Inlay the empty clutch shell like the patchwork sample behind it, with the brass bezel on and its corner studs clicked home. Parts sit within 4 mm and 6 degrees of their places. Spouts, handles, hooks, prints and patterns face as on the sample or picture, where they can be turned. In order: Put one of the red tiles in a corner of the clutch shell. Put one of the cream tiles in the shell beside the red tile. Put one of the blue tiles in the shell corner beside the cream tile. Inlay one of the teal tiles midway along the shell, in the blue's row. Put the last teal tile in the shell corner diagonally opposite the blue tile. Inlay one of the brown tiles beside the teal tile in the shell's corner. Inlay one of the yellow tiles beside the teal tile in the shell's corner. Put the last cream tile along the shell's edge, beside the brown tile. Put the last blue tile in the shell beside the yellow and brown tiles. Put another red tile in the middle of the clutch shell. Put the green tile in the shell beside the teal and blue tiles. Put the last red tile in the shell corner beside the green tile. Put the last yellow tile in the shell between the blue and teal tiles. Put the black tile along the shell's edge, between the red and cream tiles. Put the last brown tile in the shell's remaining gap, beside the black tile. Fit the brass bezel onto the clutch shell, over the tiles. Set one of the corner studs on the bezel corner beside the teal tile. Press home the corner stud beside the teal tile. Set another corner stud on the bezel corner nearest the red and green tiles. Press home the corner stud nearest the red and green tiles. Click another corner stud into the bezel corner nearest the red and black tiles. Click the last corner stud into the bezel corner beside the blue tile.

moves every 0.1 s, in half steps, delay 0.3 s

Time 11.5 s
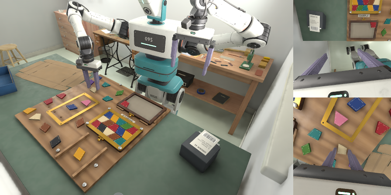C538 R424642454500600500405500530047e395552520 L545586412500600500414500550128e611552425

hold
hold
R500502500
R500496500501500501492
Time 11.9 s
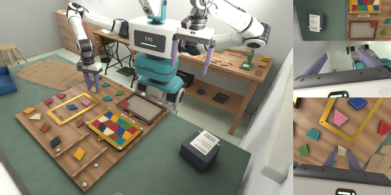C538 R424645454500600500405500530044e395553519 L545586413500600500414500550128e611552425

hold
R500496500500500500500
hold
hold
hold
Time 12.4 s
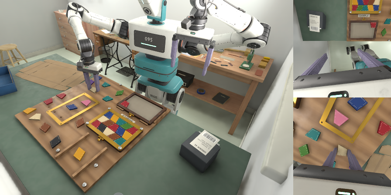C538 R424645454500600500405500530044e395553519 L545586412500600500414500550128e611552425

hold
hold
R501482499500498500497
R510462496500494500500
R538454484500480500500
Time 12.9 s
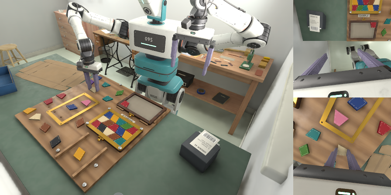C538 R424644454500600500405500530038e395553519 L545586412500600500414500550128e611552425

R567460471500462500500
R583476463500450500500
R590490462501442499500e540490433
R590498462501438499500e544494431
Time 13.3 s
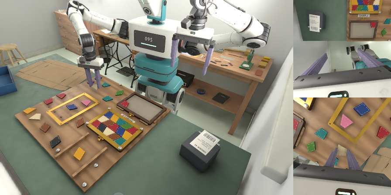C538 R429637451500600500402500519038e397551518 L544586412500600500414500550128e611552425

R590500462499436499500
R588500460499436499500
R587500462499438499500
R590502462499440499500
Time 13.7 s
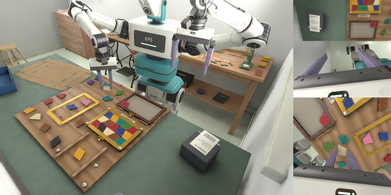C538 R448634443499600501403500475038e405548503 L545586412500600500414500550128e611552425

R588504463499446499500
R577510466499458499500
R563518472500472500500
R538522484500486500500
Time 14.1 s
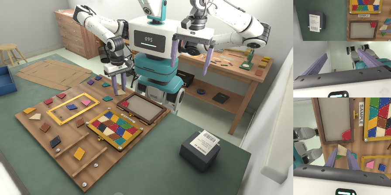C538 R470635433500600500428500431038e419552485 L545586412500600500414500550128e611552425

R515522493e513506490
R503514497
R500504500499500499500
hold
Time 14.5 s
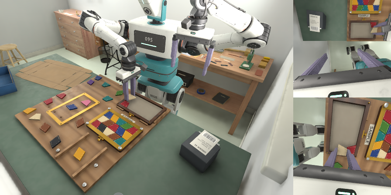C538 R479639429499600500438500422038e426555479 L545586412500600500414500550128e611552425

hold
hold
R500502500
R503506500
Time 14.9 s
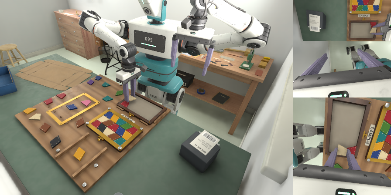C538 R479640429500600500438500422038e426555479 L545586412500600500414500550128e611552425

R503508500
R500508500
R497506500
R497502500500500500510
R497500500500500500509
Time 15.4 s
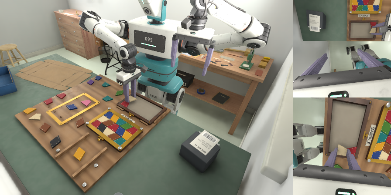C538 R479641429500600500438500422038e426555479 L545586412500600500414500550128e611552425

hold
hold
hold
hold
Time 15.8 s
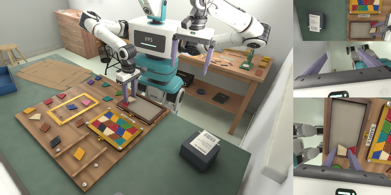C538 R479641429500600500438500422048e426556479 L545586412500600500414500550128e611552425

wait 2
R494484506500504500500
R486470514500512500500
R467470532500534500500
R450480549500556500500
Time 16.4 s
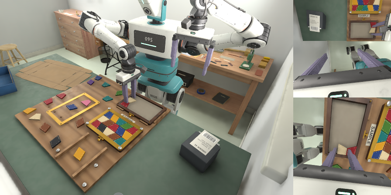C538 R479641429500600500438500422047e426556479 L545586412500600500414500550128e611552425

R442488558500572500500
R442496558501580499500e457468559
R446498553503584500500
R450500549501584501500
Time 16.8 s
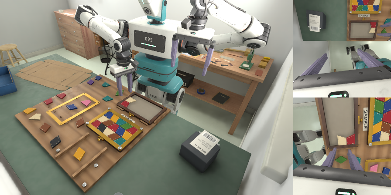C538 R469635439500600499413500451047e417549489 L545586412500600500414500550128e611552425

R451500548501584501500
R453500546501586501500
R454500545501586501500e481476554
R455500543501584501500e485476555
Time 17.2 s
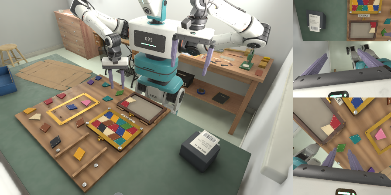C538 R459635449500600500400500504047e411544499 L545586412500600500414500550128e611552425

R455498543500584500500e487478557
R456500546501584501500e476496557
R456500546501584501500e463518559
R453500546501586501500e456534560
